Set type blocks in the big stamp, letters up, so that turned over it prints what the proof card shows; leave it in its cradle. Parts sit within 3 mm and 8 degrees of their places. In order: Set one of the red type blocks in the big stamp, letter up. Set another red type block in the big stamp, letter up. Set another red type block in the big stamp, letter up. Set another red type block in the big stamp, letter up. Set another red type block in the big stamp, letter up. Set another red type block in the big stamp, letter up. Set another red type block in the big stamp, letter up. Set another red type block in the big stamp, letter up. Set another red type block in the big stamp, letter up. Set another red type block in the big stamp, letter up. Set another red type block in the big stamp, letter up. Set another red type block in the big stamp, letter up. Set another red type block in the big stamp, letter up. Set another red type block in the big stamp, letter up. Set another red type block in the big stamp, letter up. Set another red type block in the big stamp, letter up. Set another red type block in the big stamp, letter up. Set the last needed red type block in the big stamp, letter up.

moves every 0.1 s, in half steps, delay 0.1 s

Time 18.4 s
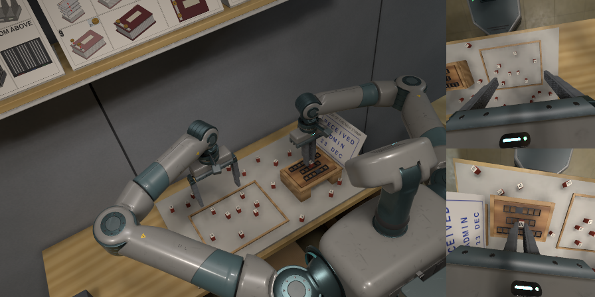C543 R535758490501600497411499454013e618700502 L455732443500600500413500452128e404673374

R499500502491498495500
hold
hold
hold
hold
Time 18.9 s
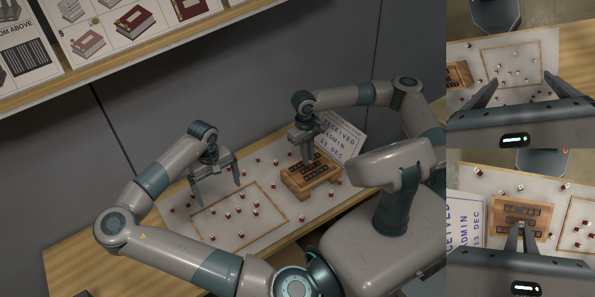C543 R534758491503600492412499453013e616700502 L455732443500600500412500452128e404673374

hold
R502500501
R502504501
R503506499
R503510499
R503510499
R503512499
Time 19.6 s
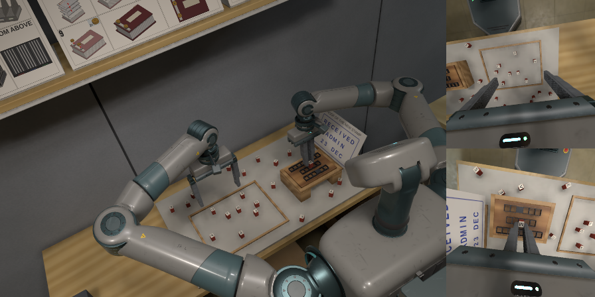C543 R534759491503600492412499453013e616701502 L455732443500600500413500452128e404673374

R503512499
R503510499
hold
hold
hold
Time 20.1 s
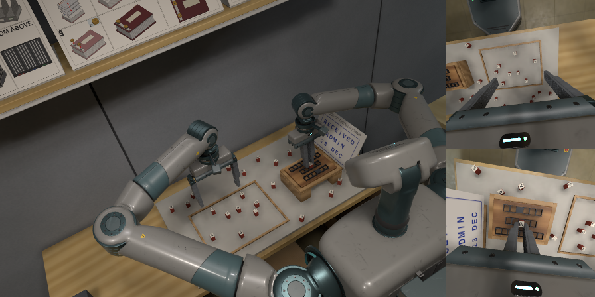C543 R535761491503600492412499453013e617702502 L455732443500600500413500452128e404673374

R501500498500500500515
R501500498500500500507
hold
hold
R501498498 L500500500500498500460
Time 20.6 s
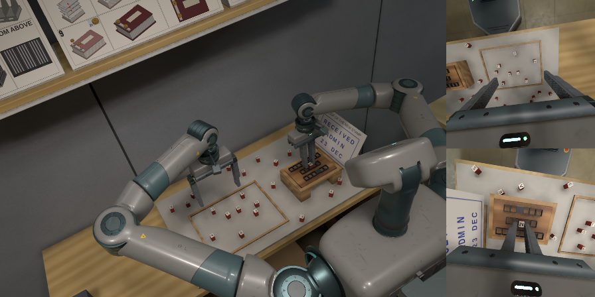C543 R535761491504600492412499453020e616702502 L455732443500600500413500452128e404673374

R501484498 L489506501500488500460
R501470498 L477516501500474500460
R493464496 L455530505500450500460
R479470487502500501500 L433544506500426500460
R448484471 L415556509500406500470
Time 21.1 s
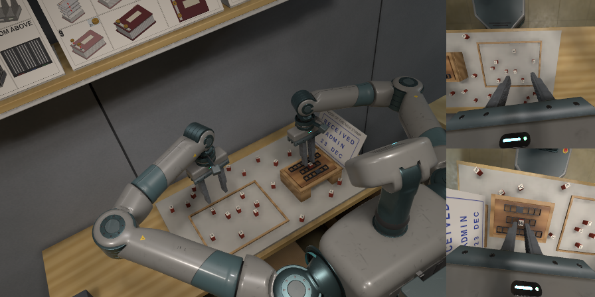C543 R534758491503600492412499453020e616701502 L450735444500600500422500438047e404675373

R414498454504502501500e408494500 L404564512499396502500e486528472
R381514438506504502500 L408566511499400502500
R359526427507506504504 L419564510501414503500
R349534421507506504500 L444554505502438501500
R345538418507506504503 L466540502502460501500
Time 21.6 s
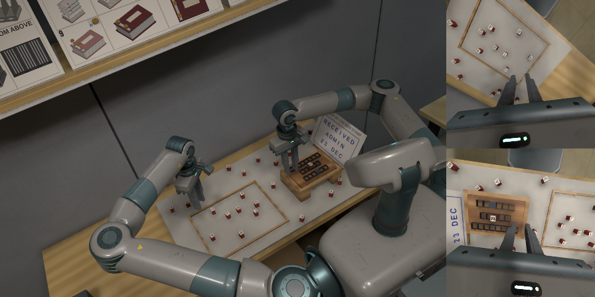C543 R511760480502600495411500455024e592701501 L432749446500600500479500402026e400681367

R349540421507506504500 L484522499
R356540424507506504500e352520452
R383540438e382518457 L500502500
R416536455505504506500 Le502500507
R451528474
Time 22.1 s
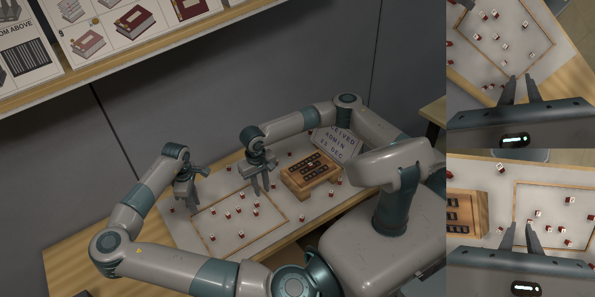C543 R485768466501600499409501458027e565704493 L429752446500600500487500401026e400683366

R476516488
R494508494501500503500
hold
R501498498
hold
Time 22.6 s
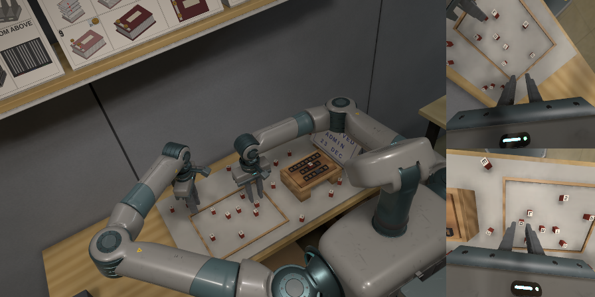C543 R482770464499600500409500459027e562705492 L430752446500600500487500401026e400683366

hold
hold
hold
hold
R504498501 L504498499
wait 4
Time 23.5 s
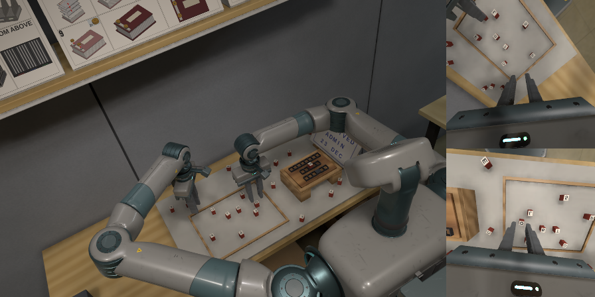C543 R482770465499600500409499458027e563705492 L430752446500600500487500401026e400683366

R501514498
R500530500
R500542500
R500542500
R503532499
R503518499
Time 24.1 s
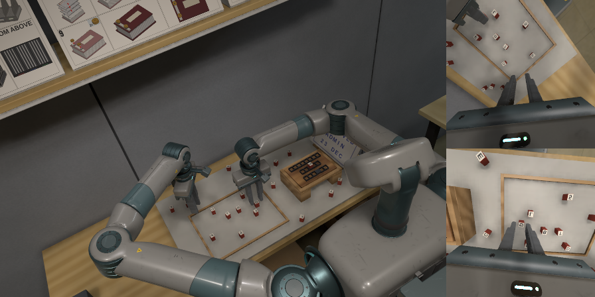C543 R481776465499600500409499459027e562709492 L430752446500600500487500401026e400683366

R503508499
R503502499500502500482
hold
hold
hold
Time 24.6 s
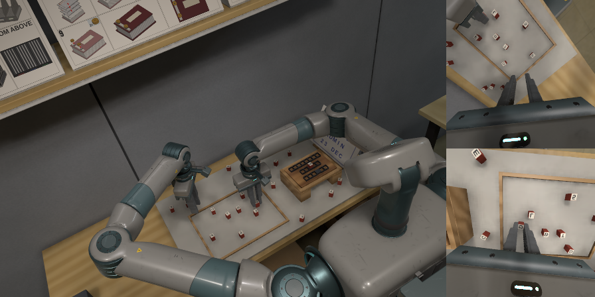C543 R481778465500600500409500459015e562710492 L430752446500600500487500401026e400683366

R503496499
R504484499
R510468503500504500500
R532446512500522500500
R561432525500542500500
R598428541500568500500
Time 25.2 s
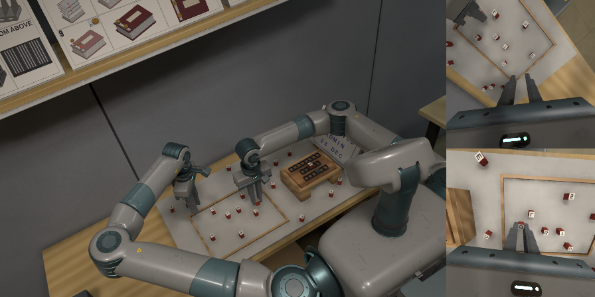C543 R483773466499600500406500465015e566707494 L430752446500600500487500401026e400683366

R628430555500588500500
R646434562500602500500
R656436565498608499500
R657438566499610497500e657468528
R659438567499610497500e660466519
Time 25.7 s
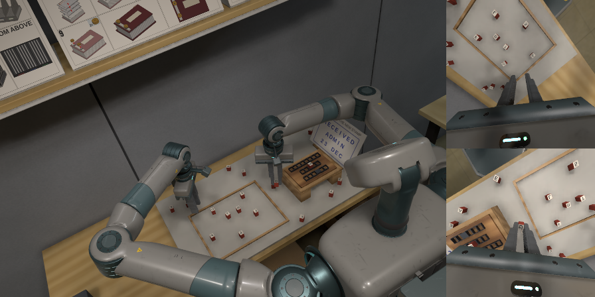C543 R508760477498600501403498525015e593701502 L430752447500600500487500401026e400683366

R656440565499610497500e657466507
R649450561499604497500e651470499
R622474551499586497500e621486494
R593502537499564497500
R556526522501540498500
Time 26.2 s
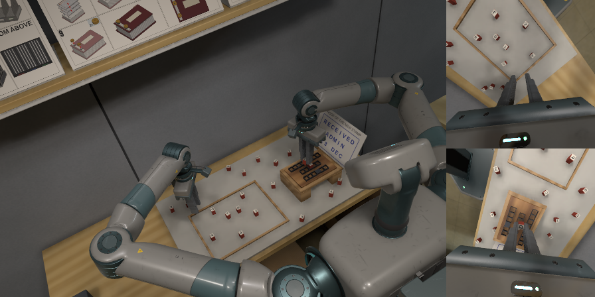C543 R536751489499600501441499581015e621696502 L430752446500600500487500401026e400683366

R528540511
R511536504
R504522501500502500500
R503510499
hold
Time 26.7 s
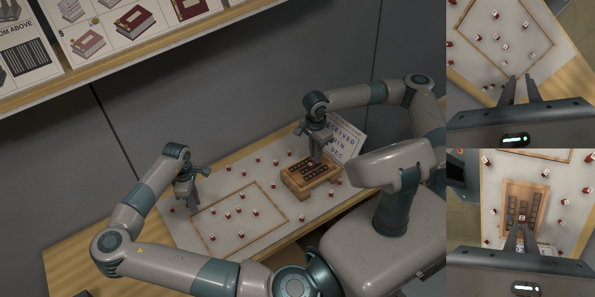C543 R541757491500600501452500588015e625700501 L430752447500600500487500401026e400683366

hold
hold
hold
hold
hold
R501498498
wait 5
R499500497
R497502497
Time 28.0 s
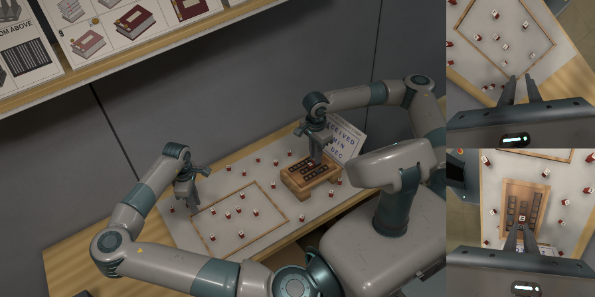C543 R541758491500600501452500587015e625700501 L430752447500600500487500401026e400683366

R497504497
R499508497
R501510498
R501512498
R503510499
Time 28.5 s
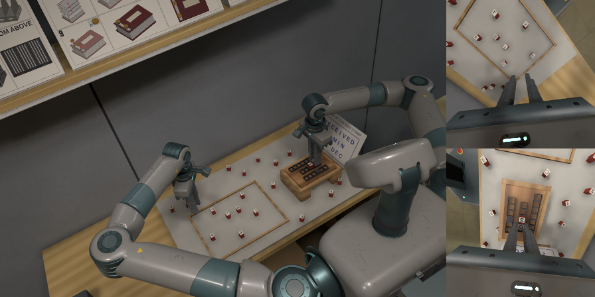C543 R540759491500600500452500587015e624701502 L430752447500600500487500401026e400683366

R501514498
hold
hold
hold
R501500498500500500515
R501500498500500500507
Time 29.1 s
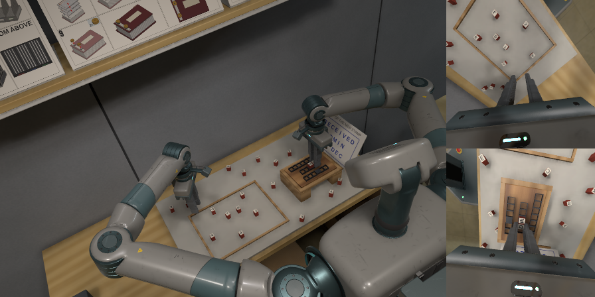C543 R540761491500600501452500587015e624702502 L430752447500600500487500401026e400683366

hold
R503500499
R503496499 L504498501
R503484499 L510500516
R503468499 L517506539502500501500
R511464497500504500500 L529514574
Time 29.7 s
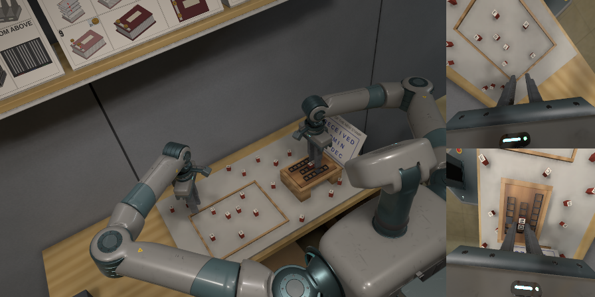C543 R540761491500600501452500587022e624702502 L430752447500600500487500401026e400683367

R525470493502512501500 L542522605504500499500
R560488483501528503500 L555528632506500500500
R597506472503544503500 L561532647508500500500e561514634
R631522461504560501500 L565532654508500500500
R653536453504570501504 L564532656510500501500
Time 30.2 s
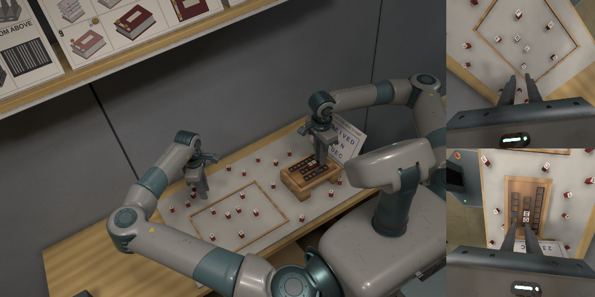C543 R547757489500600502462498593022e631700500 L438757467501600502487502401026e407685386

R664544451504576501500 L564532656511500499500
R662548452504576499500 L562534656511500499500
R639548458503566499500 L560536649
R609546465503552499500 L556536637508500500500
R570534478501534498500 L542536607508500500500
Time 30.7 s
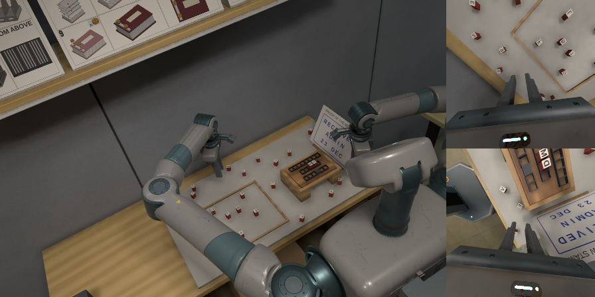C543 R578765481500600505510495599026e661703489 L450764498501600507487507401026e424690412

R536522486501518498503 L529532574
R513510492 L515524540
hold
L500506506
hold
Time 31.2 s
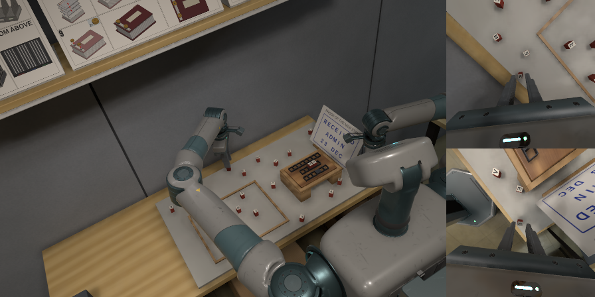C543 R586770478502600506525494597029e669705483 L456770513501600510487510401026e436695423

hold
hold
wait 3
L497498495
R497496497 L495498494
hold
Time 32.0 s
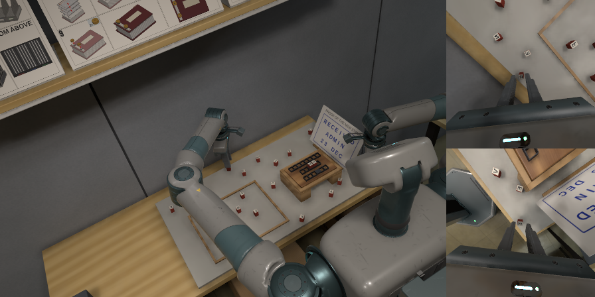C543 R587770478502600506525494597029e670705483 L456770514501599510487510401026e436695423

L497498495
hold
hold
L496512499
L494528500500498500500
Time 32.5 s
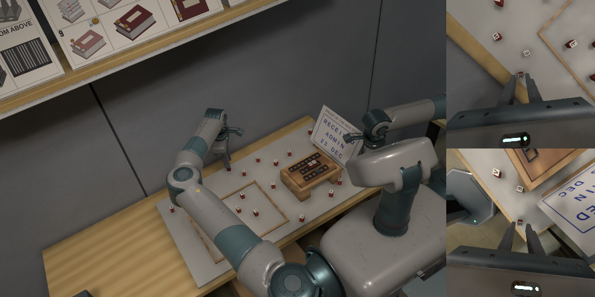C543 R586770478502600506525494597029e669705484 L456770513501599510487510401026e436695423

L494540500
L496540501
L498530499
L499520497
hold
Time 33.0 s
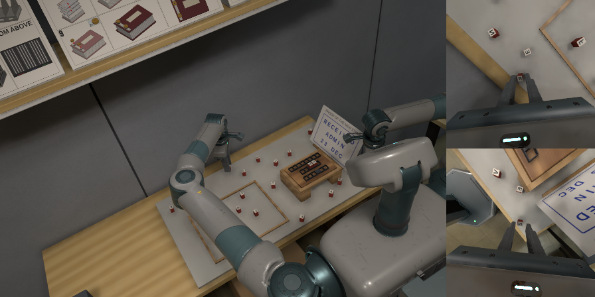C543 R586770478502600506525494597029e669705484 L455778514501600510488510401026e437699424

L499502497502500501483
hold
hold
hold
L501496498
L503484497500498500495
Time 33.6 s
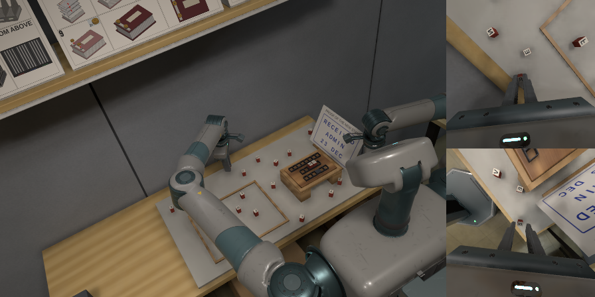C543 R586770478502600506525494597029e669705484 L455778514501599510488510401013e436700423

L509468497500494500504
L534450492498476499500
L562442488498454499500
L598444482496430499500
L623452482496412499500e549458532
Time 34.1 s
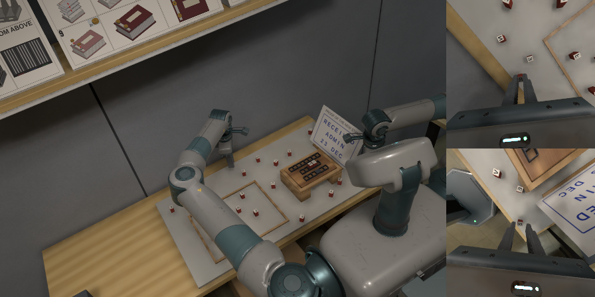C543 R586770478502600506525494597029e669705484 L463770513499600510508510401013e438694425

L643460478494400498500e563460539
L654464477494392498500
L663466474495384496500
L668464473495380496500
L672462474497378495500
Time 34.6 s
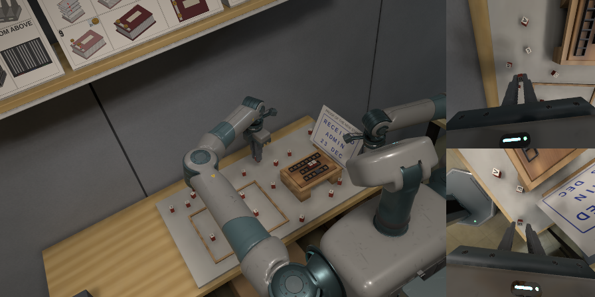C543 R586770478502600506525494597029e669705484 L493763509495600504573506432013e452687433

R499498497 L675462475497376495500
L675462475500376494500
L676464473500376494500
L667468475500382494500
L656476477500390494500
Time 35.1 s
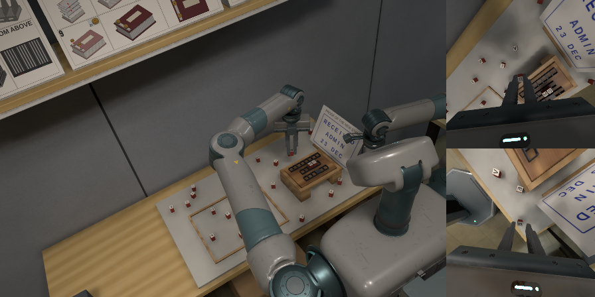C543 R586770478502600506525494597029e669705484 L527756505497600500600503508013e473681441

L623492482502412494500
L584508486501440496500
L547516492501466498500
hold
L508508496
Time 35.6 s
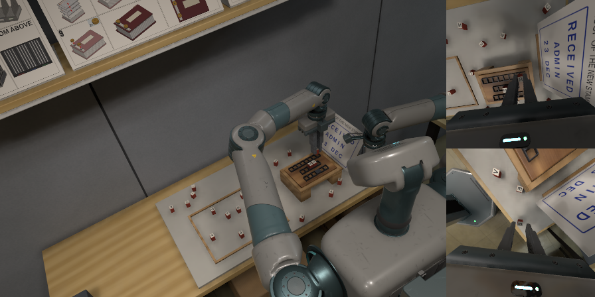C543 R586770478502600506525494597029e669705484 L544756502500600499589501547013e483680443

hold
hold
hold
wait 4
L500496500
L501496503500504500500
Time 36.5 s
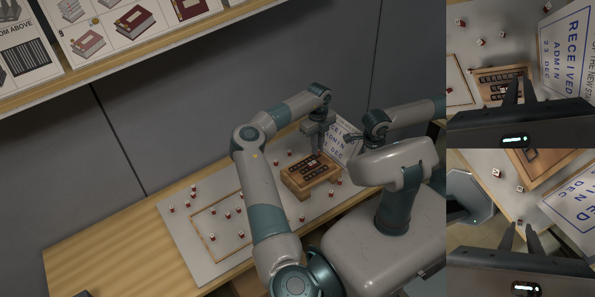C543 R586770478502600506525494597029e669705484 L545757502500600499588500548013e484681443

L501498503500506500500
L502502501
L501504498
L499506497
L499508497
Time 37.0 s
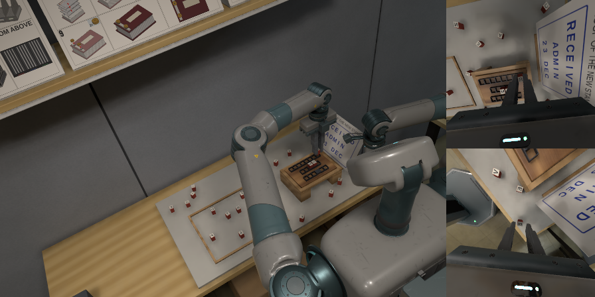C543 R586770478502600506525494597029e669705484 L545758503500600499589501546013e485682444

L499510497
L499512497
L499514496
L499516496
hold
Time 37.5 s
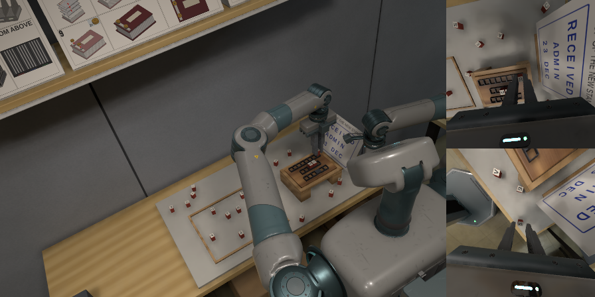C543 R586770478502600506525494597029e669705484 L545759503500600500589500546013e485682444

hold
L499500497500500500500
hold
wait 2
L499500497
hold
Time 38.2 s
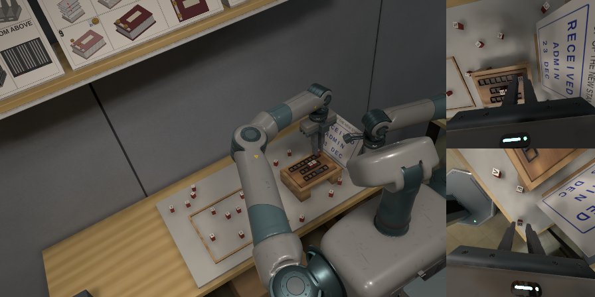C543 R586770478502600506525494597029e669705484 L545758503500600500589500546013e485682444

hold
L499498496
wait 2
L500498494
L500504494
L500506494
L501506498
hold
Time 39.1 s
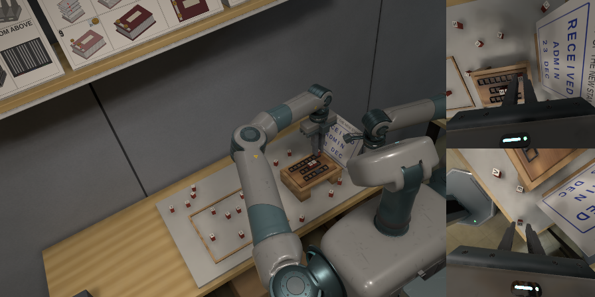C543 R586770478502600506525494597029e669705484 L545759503500600500589500546013e484682444

hold
L498498499
L497496497
L497498495
L499502496
L499506496
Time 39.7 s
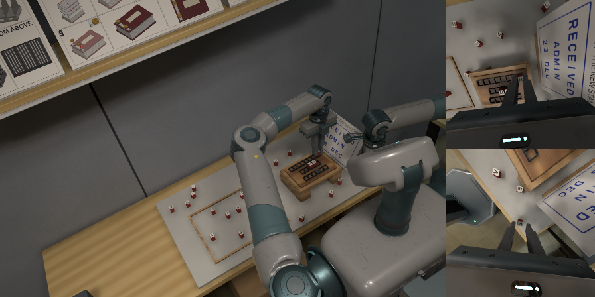C543 R586770478502600506525494597029e669705484 L545760503500600500589500546013e484683444

L499508497
L499506497
hold
hold
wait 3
R501486496497510501500
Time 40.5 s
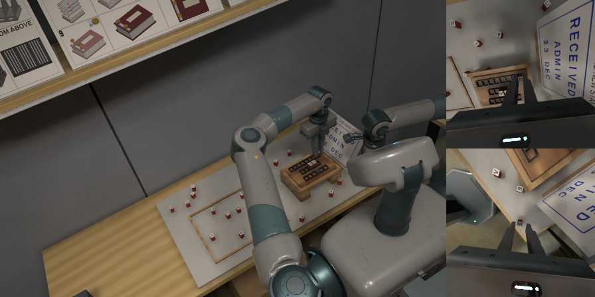C543 R586770478502600506525494597029e669705484 L545761503500600500589500546013e484683444

R504476495496522501500
R506470495493532502500
R508472494493536502511
R506482495493528502500
R503492497496516501516
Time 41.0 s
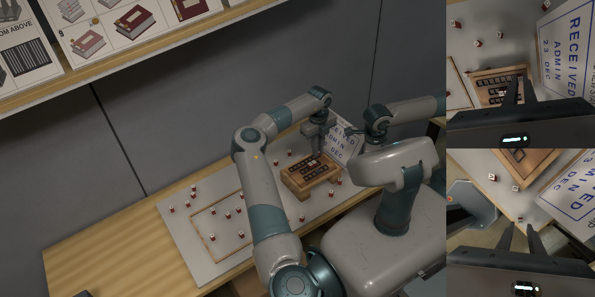C543 R587766478501600502542498591040e671703483 L545761503500600500589500546013e484683444

R501498498497508501500
hold
hold
hold
L499502497500500500514
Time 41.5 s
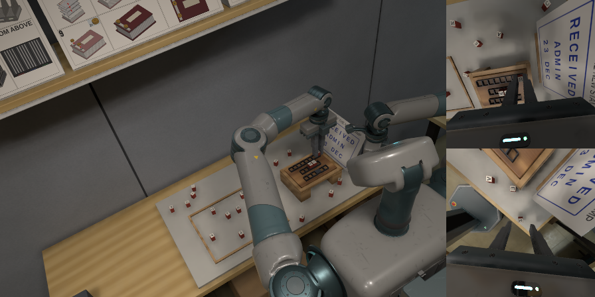C543 R588766478501600500545499589051e671703482 L545761503500600500589500546013e484683444

L499502497500500500507
L499500497
hold
R497500497503494499478 L499488496
R494504498505482497500 L499474496
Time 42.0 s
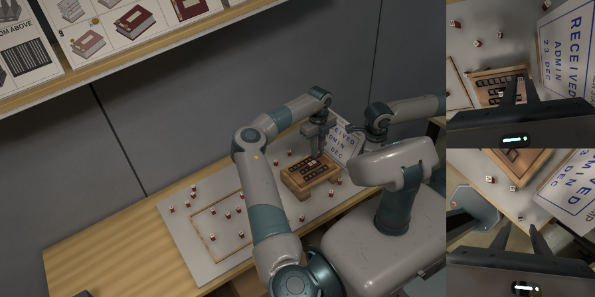C543 R588766478501600501545499590036e671703482 L545761503500600500589500546020e484683444

R492512498507472498500 L495464496
R492520500509466497500 L485462493500496500500
R492520498507470498500 L459464483500484500500
R494516498505480497500 L424468470500470500500
R496510499 L386472456501456498500
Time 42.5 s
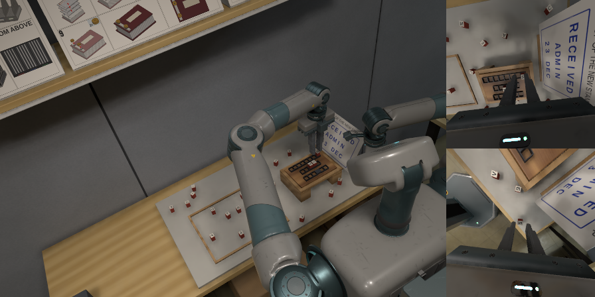C543 R586769478502600505527495596029e669705484 L540755501499600500586501551020e479679442

L355480446501444498500
L337486439498436499503
L329488436498434499500
L328490434498432499500
L328490434498432499500
